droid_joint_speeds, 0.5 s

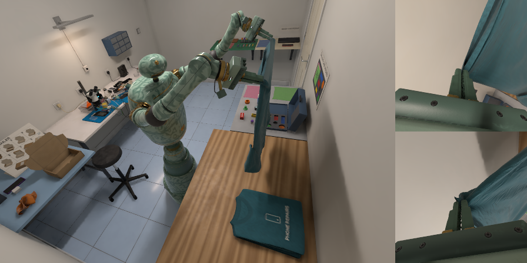R joints 123 31 -72 52 -112 74 94, 672 -245 1559, 86 35 -37, -46 24 -86, 4. L joints 111 22 -39 54 86 -90 -40, 672 218 1562, 87 -35 -35, -44 -22 -87, 3. Torso joints 418. Base. Camera 722 -871 1884, -35 66 -67, 93 35 -14

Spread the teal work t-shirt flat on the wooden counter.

[0.00, -0.01, 0.00, -0.02, 0.00, 0.00, -0.01, 0.97, 0.00, -0.01, 0.00, -0.02, 0.00, 0.01, -0.01, 0.97, 0.000, 0.023, -0.006, -0.001]
